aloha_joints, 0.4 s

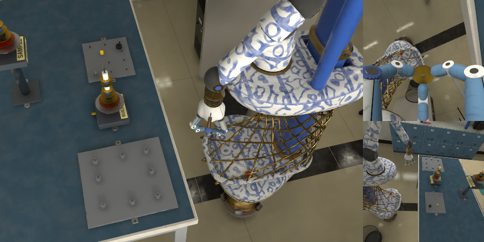R joints -76 34 -47 131 48 34 45, 342 198 850, 1 0 -100, 60 -80 1, 31, tips 0 -25 133, 20 10 133, -21 11 132. Torso joints 531. Base. Camera 658 949 2028, -16 -55 -82, -97 24 3
[-1.333, 0.598, -0.827, 2.281, 0.836, 0.585, 0.791, 0.22, 0.000, -0.025, 0.133, 0.020, 0.010, 0.133, -0.021, 0.011, 0.132, 0.531, 0.000, 0.000, 0.000]

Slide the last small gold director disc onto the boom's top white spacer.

[-1.399, 0.457, -0.922, 2.244, 0.591, 0.687, 0.696, 0.11, 0.000, -0.022, 0.130, 0.016, 0.007, 0.130, -0.017, 0.008, 0.129, 0.531, 0.000, 0.000, 0.000]
